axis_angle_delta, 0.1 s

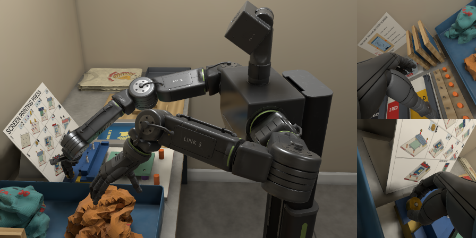R 674 -216 76, 1 0 -100, 34 -94 1, 20, tips 10 22 104, 20 53 104, 6 57 106, -8 36 47, -18 35 43. L 501 286 360, 0 0 -100, -100 0 0, 81, tips 13 10 103, 18 -89 104, 3 -90 105, -11 -90 102, -24 -88 86. Base. Camera 492 1042 962, -16 -86 -48, -98 19 -2

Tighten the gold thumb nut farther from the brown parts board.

right position: -0.1 0.0 0.1; rotation: 0.35 0.48 -0.80 0.6; gripper: 0.5; thumb: 0.9 2.0 -0.6; index: -0.2 -0.8 -0.3; middle: -0.1 -1.5 -0.7; ring: 0.0 0.1 -0.1; little: 0.1 -0.1 0.1
left position: 0.0 0.0 0.0
base: 0.0 0.0 0.0
